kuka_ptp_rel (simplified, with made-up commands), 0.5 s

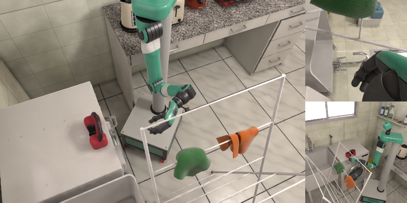R joints -57 4 130 -78 -89 -10, 500 181 1158, 48 -75 -46, 87 33 38, 52, tips 21 22 153, 34 94 155, 9 94 154. Camera 1067 404 2288, -52 -20 -83, -37 93 0

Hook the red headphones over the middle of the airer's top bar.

PTP_REL {A1 11.90, A2 5.91, A3 -7.84, A4 -5.59, A5 -4.55, A6 6.35}
GRIP(52.2)
